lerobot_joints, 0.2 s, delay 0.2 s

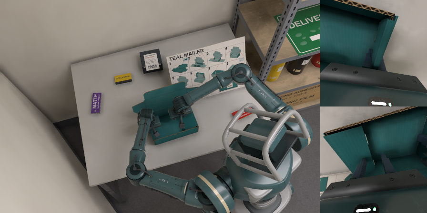R joints 102 1 -112 81 -84 73 -82, 476 38 875, 14 -7 -99, 35 94 -2, 44. L joints 80 36 -92 81 83 -81 26, 528 195 815, 1 0 -100, 35 94 0, 10. Torso joints 343. Base. Camera -62 430 2324, 40 -21 -89, -60 -80 -8
{"right_j1.pos": 101.6, "right_j2.pos": 1.4, "right_j3.pos": -112.1, "right_j4.pos": 81.3, "right_j5.pos": -83.6, "right_j6.pos": 72.8, "right_j7.pos": -81.9, "right_grip.pos": 40, "left_j1.pos": 79.7, "left_j2.pos": 36.0, "left_j3.pos": -91.8, "left_j4.pos": 81.4, "left_j5.pos": 82.8, "left_j6.pos": -80.5, "left_j7.pos": 25.6, "left_grip.pos": 9, "t1.pos": 343.2, "forward.pos": 0.0, "left.pos": 0.0, "turn_left.pos": 0.0}

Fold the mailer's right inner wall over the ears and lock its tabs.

{"right_j1.pos": 100.4, "right_j2.pos": 0.4, "right_j3.pos": -114.4, "right_j4.pos": 81.6, "right_j5.pos": -86.4, "right_j6.pos": 71.5, "right_j7.pos": -79.8, "right_grip.pos": 40, "left_j1.pos": 78.8, "left_j2.pos": 35.6, "left_j3.pos": -92.3, "left_j4.pos": 81.0, "left_j5.pos": 82.5, "left_j6.pos": -79.6, "left_j7.pos": 25.2, "left_grip.pos": 8, "t1.pos": 342.3, "forward.pos": 0.0, "left.pos": 0.1, "turn_left.pos": 0.0}
